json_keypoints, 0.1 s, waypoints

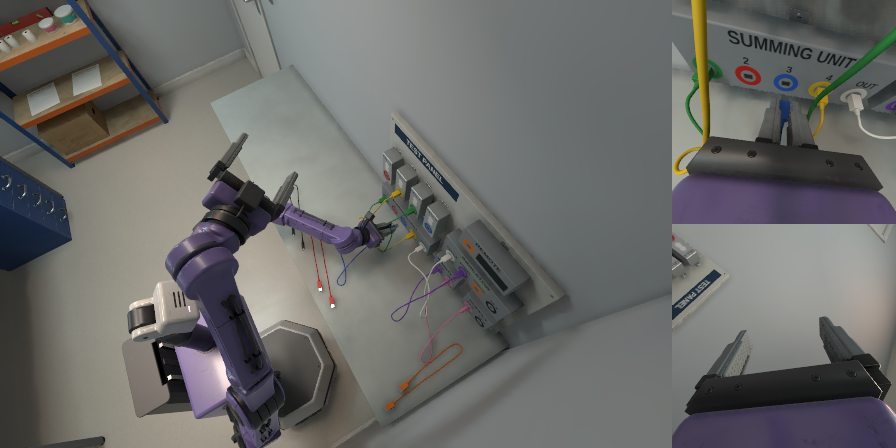R 406 61 784, 71 69 -16, -43 60 68, 94. L 708 112 104, 87 0 -50, 0 -100 1, 15. Base. Camera 388 -331 1235, 12 44 -89, 87 -48 -12
{"right": {"points": [321.0, -21.4, 803.6, 430.4, 27.3, 745.8, 381.2, 95.5, 822.8]}, "left": {"points": [604.1, 112.3, 163.7, 708.1, 94.7, 103.9, 708.0, 129.5, 103.6]}, "base": [0.0, 0.0, 0.000]}

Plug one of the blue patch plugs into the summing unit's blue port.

{"right": {"points": [321.3, -20.6, 803.8, 430.5, 27.7, 745.4, 381.5, 96.4, 822.0]}, "left": {"points": [618.6, 113.4, 163.8, 722.5, 103.4, 103.8, 722.4, 123.4, 103.6]}}
